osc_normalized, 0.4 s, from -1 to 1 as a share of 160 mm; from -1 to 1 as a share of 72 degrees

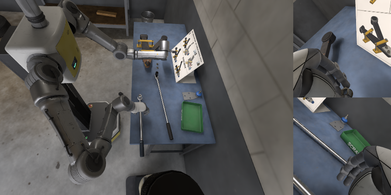R 486 -228 145, 0 0 -100, 99 17 0, 43, tips 14 21 134, 25 81 135, 7 80 136, -11 81 131. L 736 336 109, -2 0 -100, -23 -97 0, 8, tips 17 -39 133, 26 -68 136, 6 -59 134, -11 -47 60. Base. Camera 442 -614 1025, 10 49 -87, 99 -8 7

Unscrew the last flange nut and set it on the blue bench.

[0.000, 0.000, 0.000, 0.000, 0.000, 0.000, 0.17, 0.000, 0.000, 0.000, 0.000, 0.000, 0.000, 0.000, 0.000, 0.000, 0.000, 0.000, 0.000, 0.018, -0.009, -0.424, 0.001, -0.001, -0.095, 1.00, 0.000, 0.000, 0.000, 0.000, 0.000, 0.000, 0.000, 0.000, 0.000, 0.000, 0.000, 0.000, 0.000, 0.000, 0.000]
